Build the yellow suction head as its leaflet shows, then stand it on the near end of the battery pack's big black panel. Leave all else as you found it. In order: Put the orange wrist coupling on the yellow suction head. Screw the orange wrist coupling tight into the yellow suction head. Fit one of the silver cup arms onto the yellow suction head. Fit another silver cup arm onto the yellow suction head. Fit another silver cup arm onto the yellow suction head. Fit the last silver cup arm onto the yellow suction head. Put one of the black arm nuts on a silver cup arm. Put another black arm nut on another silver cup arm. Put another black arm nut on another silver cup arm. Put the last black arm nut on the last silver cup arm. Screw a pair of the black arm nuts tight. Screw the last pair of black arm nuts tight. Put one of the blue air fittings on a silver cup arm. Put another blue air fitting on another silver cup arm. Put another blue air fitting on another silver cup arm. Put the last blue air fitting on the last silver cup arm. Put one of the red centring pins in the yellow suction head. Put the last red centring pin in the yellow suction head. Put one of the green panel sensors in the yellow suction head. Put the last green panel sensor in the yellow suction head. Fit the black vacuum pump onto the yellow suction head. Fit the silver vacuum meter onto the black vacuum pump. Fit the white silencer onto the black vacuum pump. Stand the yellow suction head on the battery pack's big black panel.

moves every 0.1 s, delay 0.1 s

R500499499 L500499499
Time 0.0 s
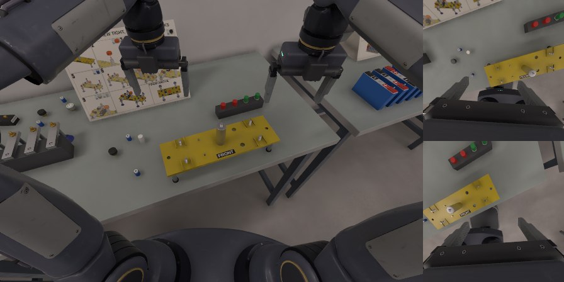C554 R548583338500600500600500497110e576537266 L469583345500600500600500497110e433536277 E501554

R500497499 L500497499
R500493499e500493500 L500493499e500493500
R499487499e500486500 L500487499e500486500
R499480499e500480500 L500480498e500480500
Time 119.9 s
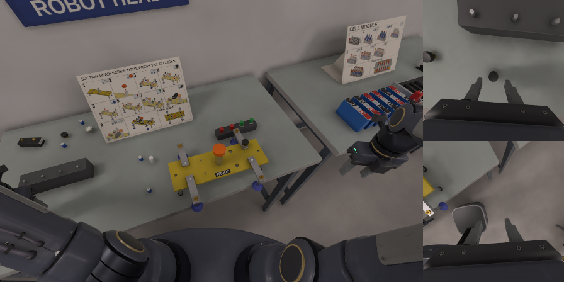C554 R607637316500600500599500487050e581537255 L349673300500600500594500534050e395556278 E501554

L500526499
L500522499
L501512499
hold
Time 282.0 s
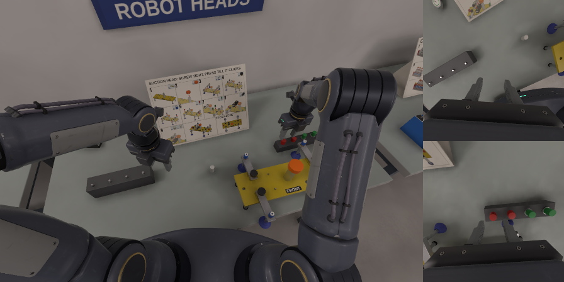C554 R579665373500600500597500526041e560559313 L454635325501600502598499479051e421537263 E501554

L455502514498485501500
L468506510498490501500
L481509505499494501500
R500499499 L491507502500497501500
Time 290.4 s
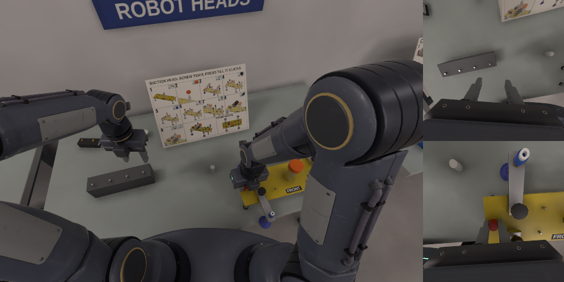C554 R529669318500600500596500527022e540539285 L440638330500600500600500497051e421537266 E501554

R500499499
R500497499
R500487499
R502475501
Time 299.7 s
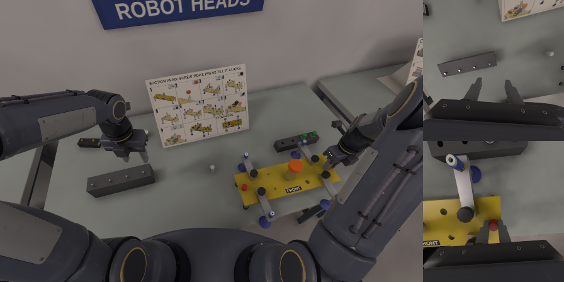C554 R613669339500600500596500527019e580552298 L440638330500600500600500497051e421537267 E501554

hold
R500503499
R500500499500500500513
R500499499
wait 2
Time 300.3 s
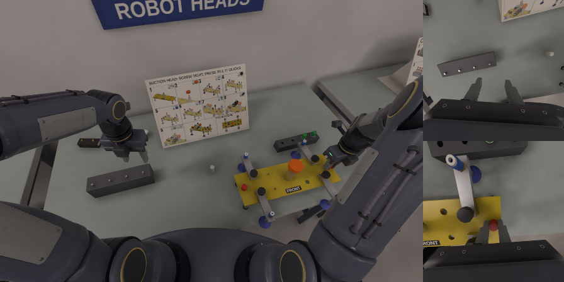C554 R612668338500600500596500527030e580552297 L439638330500600500600500497051e421537266 E501554

R499497499
R499488499
R499478502
R497470513
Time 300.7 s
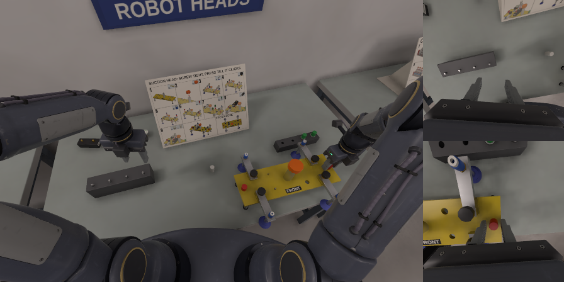C554 R612665338500600500596500527032e579549294 L439638330500600500600500497051e421537266 E501554

R493468527500500500507
R490478542e487507518
R487489553500500500509
R486499557
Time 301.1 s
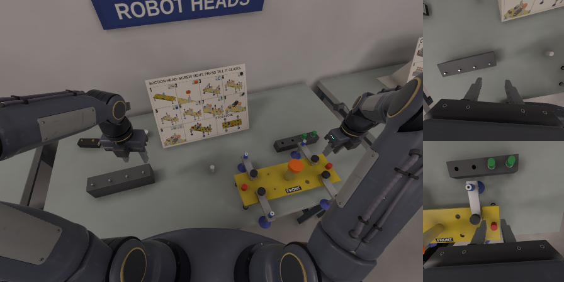C554 R610655349500600500596500527032e576549297 L439638330500600500600500497051e421537266 E501554

R486504553
R488509547
R491512537
R494514524
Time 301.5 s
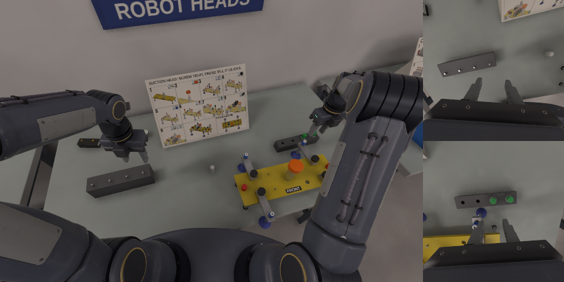C554 R604657374500600499596500526041e572563313 L439638330500600500600500497051e421537266 E501554

R496513513
R499508505
hold
hold
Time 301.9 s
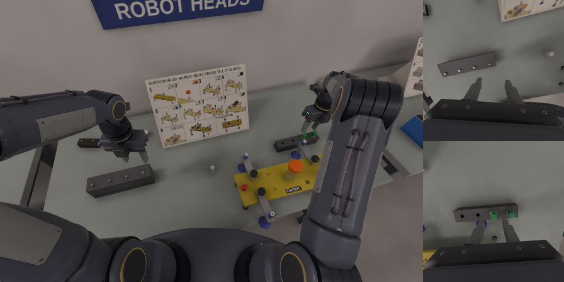C554 R603662379500600500596500527041e572567317 L439638329500600500600500497051e421537266 E501554

hold
R500512499
R500524500
R500528500
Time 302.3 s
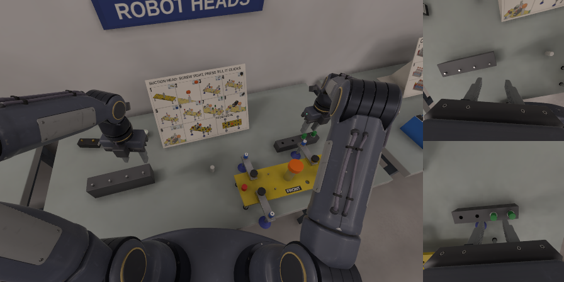C554 R603665380500600500596500527041e572568317 L440638330500600500600500497051e421537266 E501554

R500521499
R500512498
hold
hold
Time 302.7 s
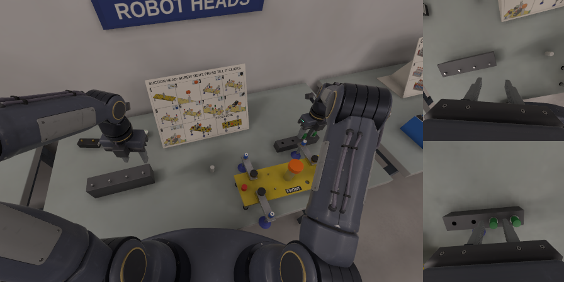C554 R603673380500600500596500527041e573573320 L439638329500600500600500497051e421537266 E501554

R500499499500500500460
hold
hold
hold
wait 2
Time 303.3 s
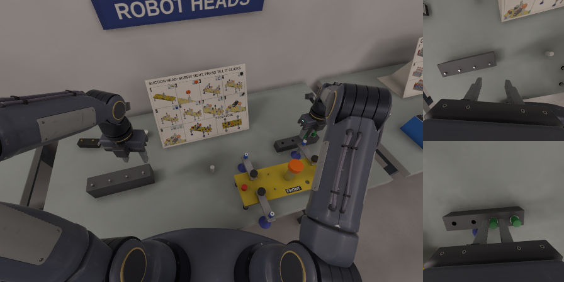C554 R603673380500600500596500527017e573573320 L439638329500600500600500497051e421537266 E501554

hold
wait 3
R500487499
R500474499
R499460499
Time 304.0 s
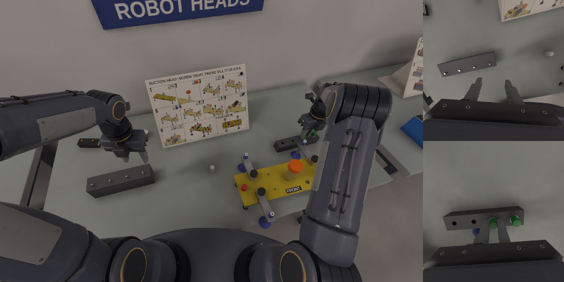C554 R603670380500600500596500527017e573570318 L439638329500600500600500497051e421537266 E501554

R498451497
R495447488e491472480
R490447477
R483457464
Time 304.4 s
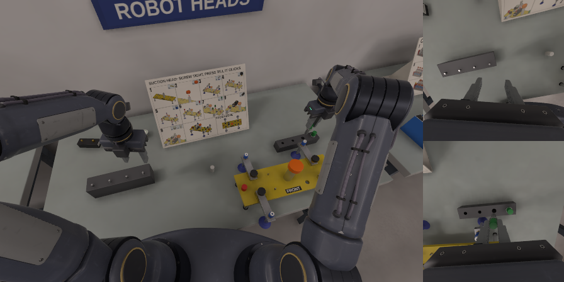C554 R601650377500600500596500526017e570558309 L439638329500600500600500497051e421537266 E501554

R479468455
R477481449
R476490445
R476504447
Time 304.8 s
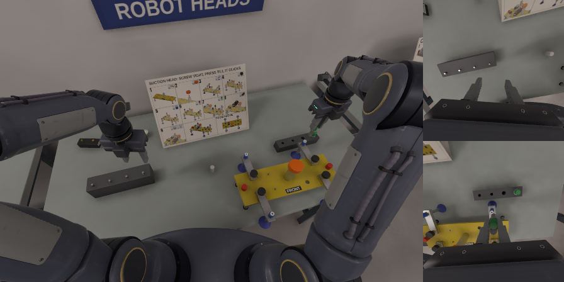C554 R594638361500600501596500526017e567546295 L440638330500600500600500497051e421537266 E501554

R478517451
R484529465
R491535480
R496531492
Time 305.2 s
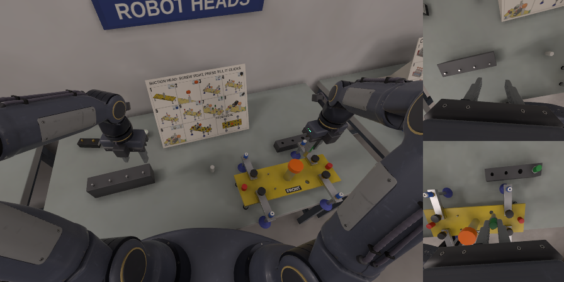C554 R585646341500600500596500527017e568540283 L440638330500600500600500497051e421537267 E501554

R499522496
R500510498
hold
hold
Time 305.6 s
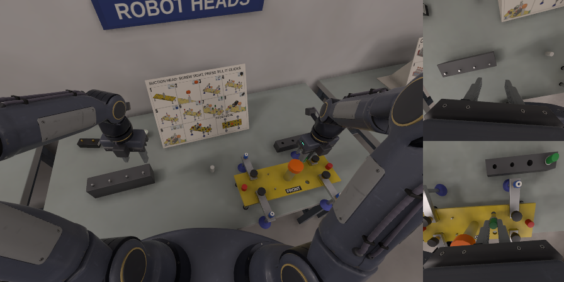C554 R584655340500600500596500527017e568541286 L439638330500600500600500497051e421537266 E501554

hold
R500500499
R500501499
R499503499
R499504499
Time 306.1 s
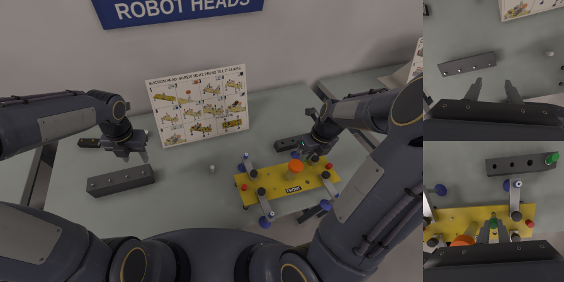C554 R584655340500600500596500527017e568541287 L440638330500600500600500497051e421537266 E501554

R500505499
R500505499
R500505499e496502506
R500505499
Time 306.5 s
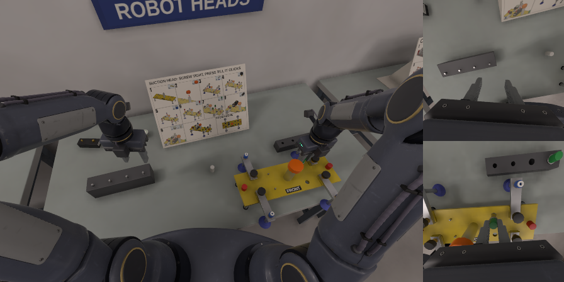C554 R584657340500600500596500527017e567542289 L439638330500600500600500497051e421537266 E501554

R500505499
R500505499
R500505499
R500505499
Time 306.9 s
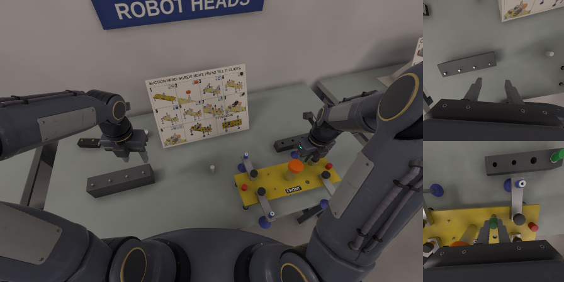C554 R584660340500600500596500527017e567543291 L440638330500600500600500497051e421537266 E501554

R500505499
R500505499
R500505499
R500505499
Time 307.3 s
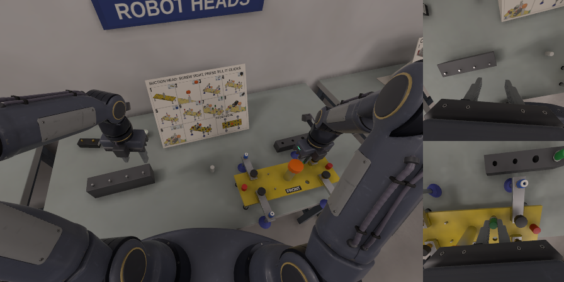C554 R584662340500600500596500526017e567544292 L440638330500600500600500497051e421537266 E501554

R500505499
R500505499
R500505498
R500505499
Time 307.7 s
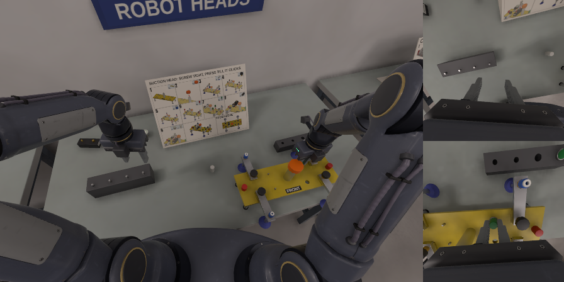C554 R584665340500600500596500527017e567545294 L440638330500600500600500497051e421537266 E501554

R500505499
R500508499
hold
hold
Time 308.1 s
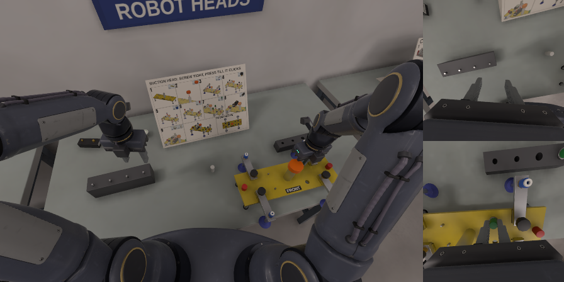C554 R584666340500600500596500527017e567546295 L440638330500600500600500497051e421538267 E501554

hold
R500503499
R500500499500500500513
R500499499
hold
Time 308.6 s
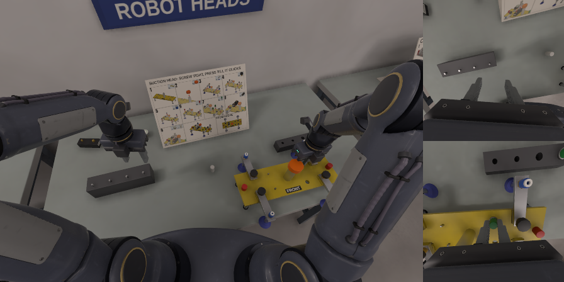C554 R584665340500600500596500527017e567545294 L439638330500600500600500497051e421537266 E501554

hold
hold
hold
R500497499
R500486500
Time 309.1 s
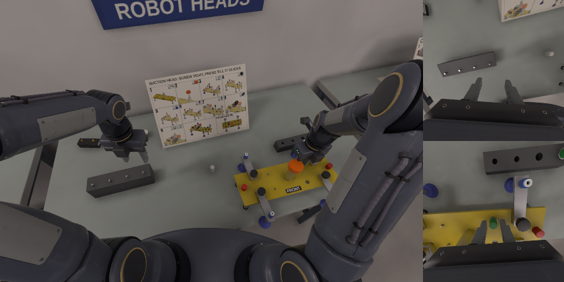C554 R584665340500600500596500527030e567545294 L440638330500600500600500497051e421537266 E501554

R502474503500500500504
R513469517
R525473534500500500508
R534484547
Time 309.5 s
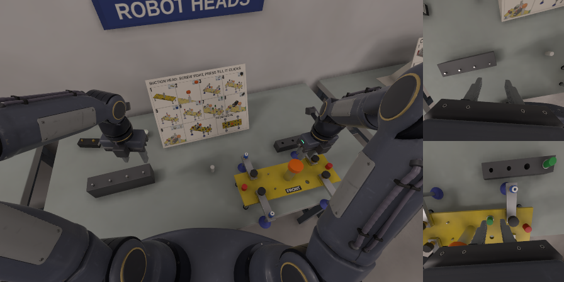C554 R590654348500600500596500527030e568544292 L440638330500600500600500497051e421537266 E501554

R537496551500500500511
R538504553
R537507553
R534511548
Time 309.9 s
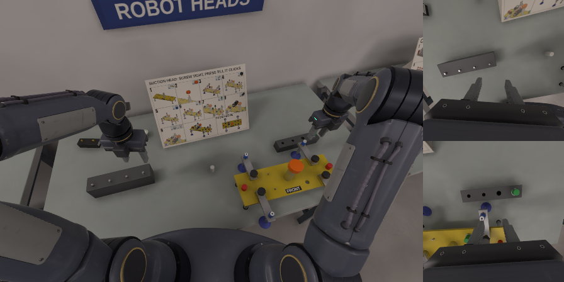C554 R605654370500600499596500527041e574558308 L439638330500600500600500497051e421537266 E501554

R529515541
R520517527
R511515515
R504508506
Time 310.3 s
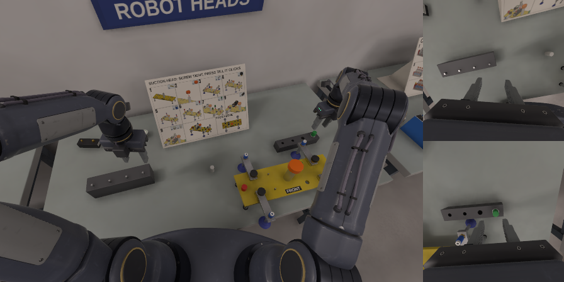C554 R614661382500600500596501527041e579574318 L439638329500600500600500497051e420537265 E501554

R501503501
hold
hold
R500511500
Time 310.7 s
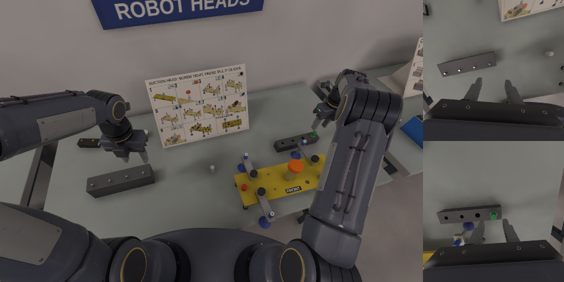C554 R615662383500600500596500527041e579575319 L439638329500600500600500497051e421537266 E501554

R500524500
R500527499e499514508
R500522498
R500511498
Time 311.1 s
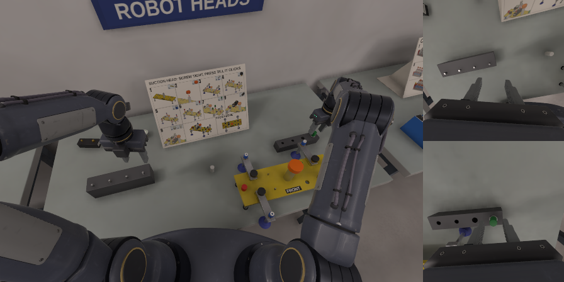C554 R615672383500600500596500527041e579580321 L439638329500600500600500497051e421537266 E501554

R500504498
hold
R499499500500500500460
hold
hold
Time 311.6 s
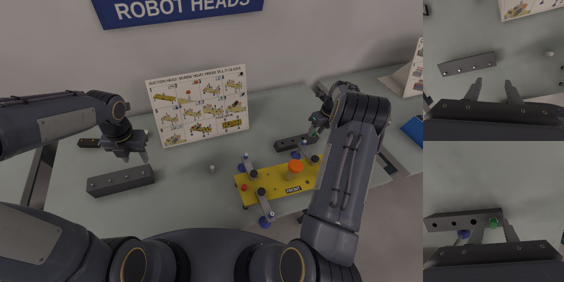C554 R615673383500600500596500527041e579580322 L439638329500600500600500497051e421537266 E501554

hold
hold
hold
hold
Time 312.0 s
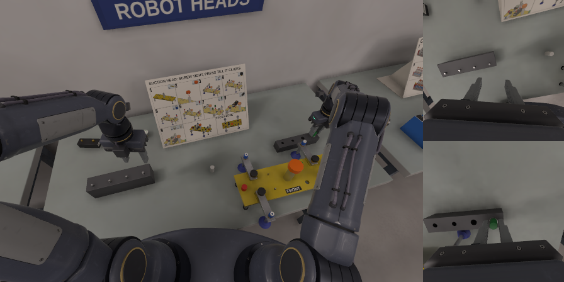C554 R615673383500600500596500527017e579580322 L439638329500600500600500497051e421537266 E501554

hold
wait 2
R500487499
R500474498
R499459498
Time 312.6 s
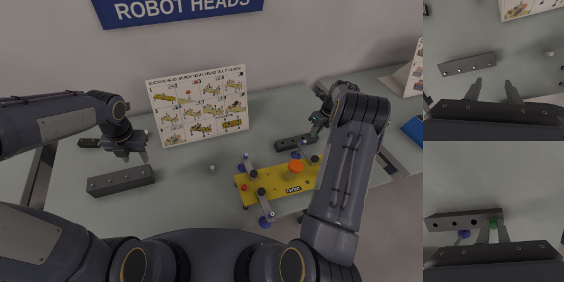C554 R615670383500600500596500527017e579578320 L439638329500600500600500497051e421537266 E501554

R498451495
R493448484
R487453470
R481465457
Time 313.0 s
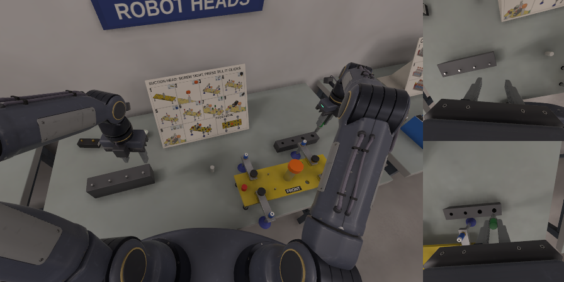C554 R613650379500600500596500527017e576563311 L439638329500600500600500497051e420537266 E501554

R478478450
R477488447
R475494445e489467457
R475498444
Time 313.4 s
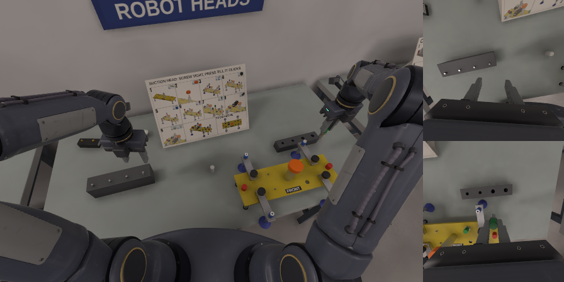C554 R604642359500600501596500527017e572546293 L439638330500600500600500497051e421537266 E501554

R475501443
R477506444
R477511446
R480517456
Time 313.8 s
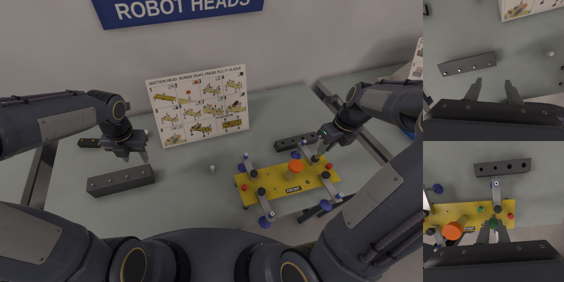C554 R593644335500600501596500527017e572537273 L439638330500600500600500497051e421537266 E501554

R486522468
R493523483
R497519493
R499510498
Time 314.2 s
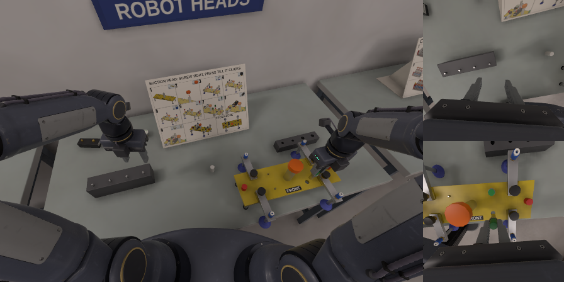C554 R588652324500600500596500527017e573537271 L440638330500600500600500497051e421537267 E501554

R500503499
L500499498
hold
hold
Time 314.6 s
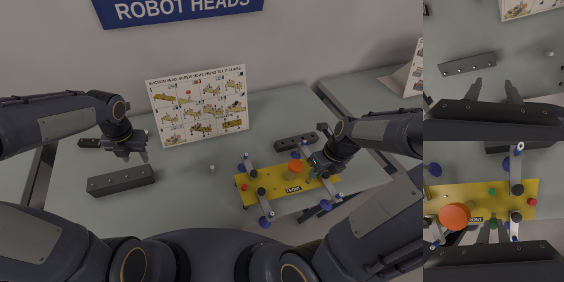C554 R588654324500600500596500527017e572538274 L440638330500600500600500497051e421537266 E501554

R500500499
R500502499
R500504499
R500505499
R500505499
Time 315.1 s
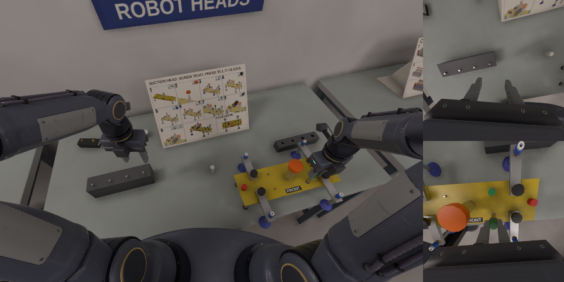C554 R588656324500600500596500527017e572538275 L440638330500600500600500497051e421537266 E501554

R500505499
R500505499
R500505499
R499505499
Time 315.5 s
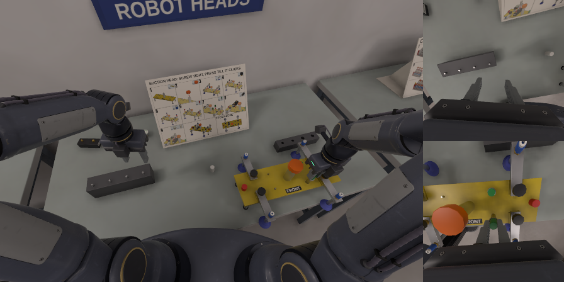C554 R588658324500600500596500527017e572539278 L440638330500600500600500497051e421537266 E501554

R499505499
R500505499
R500505499
R500506499
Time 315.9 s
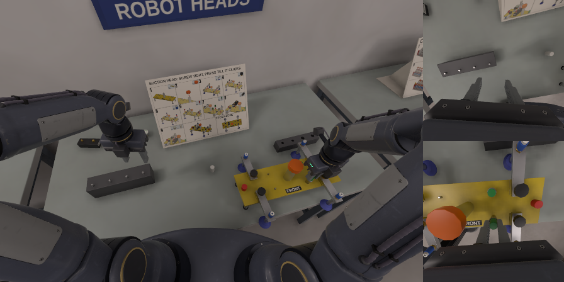C554 R588661324500600500596500527017e572540280 L440638330500600500600500497051e421537266 E501554

R500506499
R500505499
R500504499
R500505499
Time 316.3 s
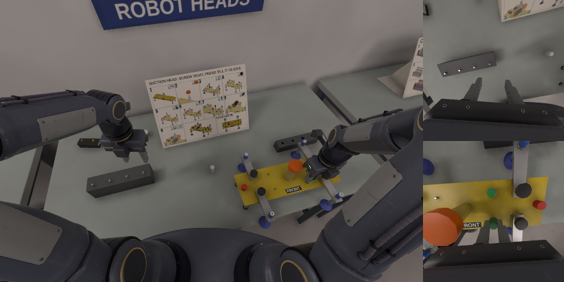C554 R588663324500600500596500527017e572541282 L440638330500600500600500497051e421537266 E501554

R500505499
R499505499
R499505499
R500506499
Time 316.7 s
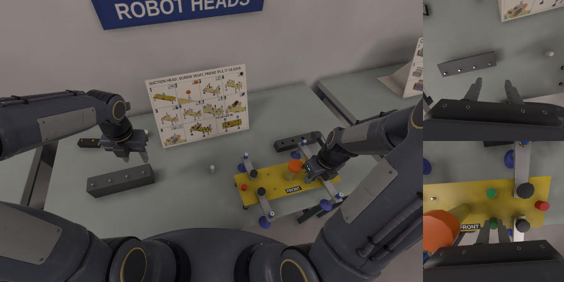C554 R588665324500600500596500527017e572541284 L440638330500600500600500497051e421537266 E501554

R500508499
R500508499
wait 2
R500503499
R500500499500500500513
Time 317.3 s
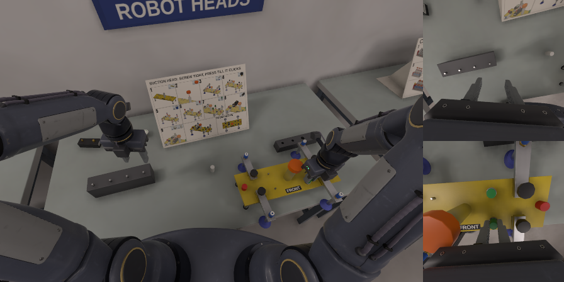C554 R588666324500600500596500527017e573541285 L440638330500600500600500497051e421538267 E501554

R500499499
hold
hold
R500497499 L498500500500500500503
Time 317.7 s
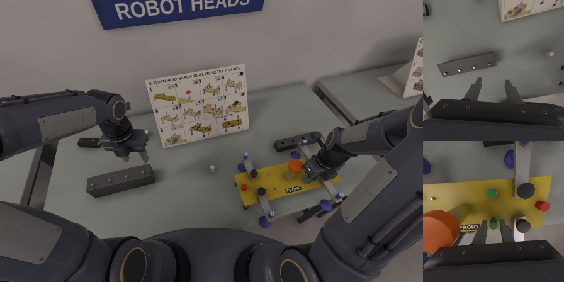C554 R588665324500600500596500527030e572541284 L440638330500600500600500497051e421537266 E501554

R500488499 L490504505
R501477499500502500509 L480508511500500500512
R505465497500507500500 L468513518
R512456495500512500511 L458517525501500500514
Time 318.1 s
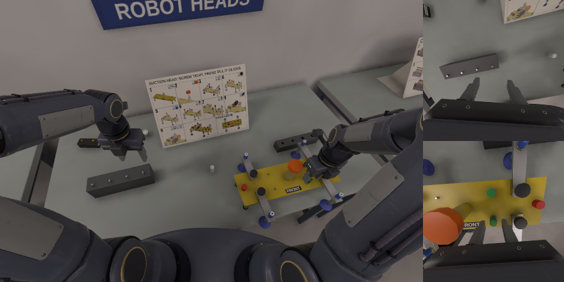C554 R589659324500600500597500524039e572538275 L434640333500600500600500496063e420539271 E501554

R521454491500517500500 L453520528
R529456487500520500500 L451521530500500500516
R533464486500519500500 L450521530e484520534
R531476488499515500500 L451521530501500500518e482523531
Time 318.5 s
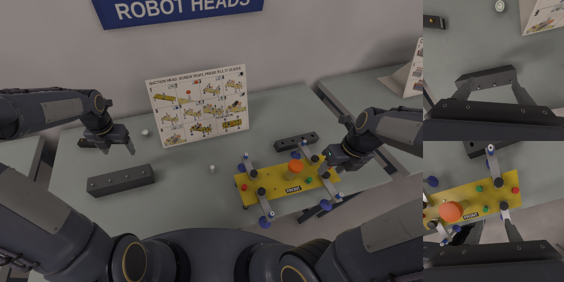C554 R597642321500600501600500503050e576536261 L417648344500600500600500496091e417543281 E501554

R523491491499510500500 L449522530e481526531
R512504494500505500500 L451521530501500501503
R506506497500503499500 L450521530
L451520530
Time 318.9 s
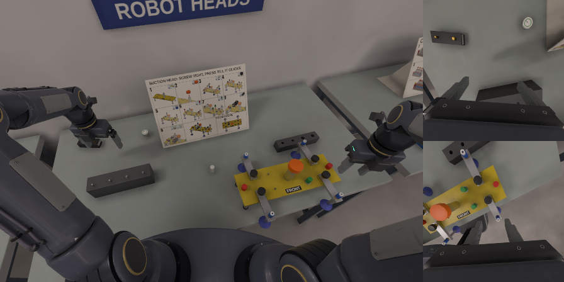C554 R606638317500600500599500487050e577536258 L393658359500600500600500496109e407557298 E501554

L451520530
L452520530
L456518527
L463515523
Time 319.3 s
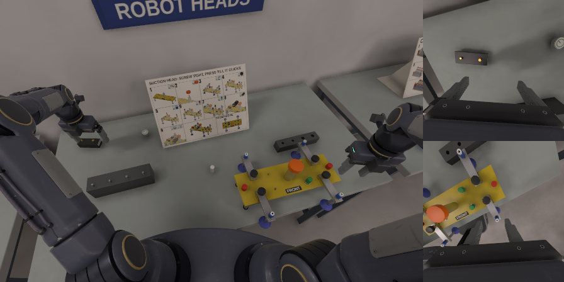C554 R607638317501600500599499486050e577536258 L372667372500600500600500496109e400575309 E501554

L473511517
L483507511
L491503506
hold
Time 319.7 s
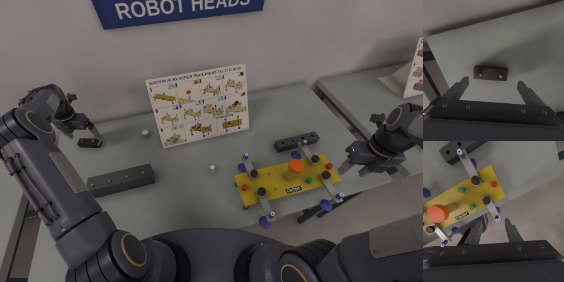C554 R607638317501600500599499486050e577536258 L362672378500600500600500496109e398586314 E501554

hold
hold
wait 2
R501500499
hold
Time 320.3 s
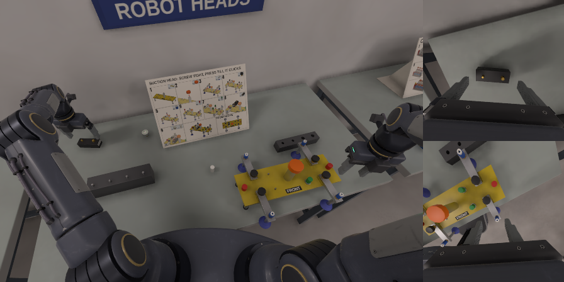C554 R607638317501600500599499486050e577536258 L361672379500600500600500496109e398587314 E501554

hold
hold
L500512499
L499524499
L499527499
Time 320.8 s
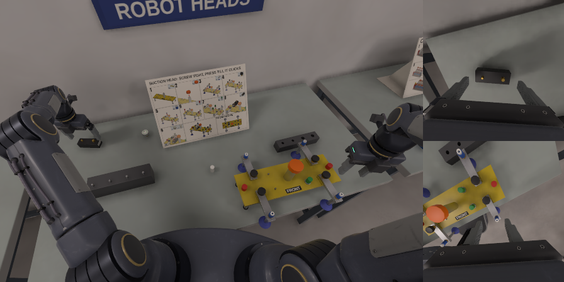C554 R607638317501600500599499486050e577536258 L361677379500600500600500496109e397590315 E501554

L499521500500500500500
L500512499
hold
hold
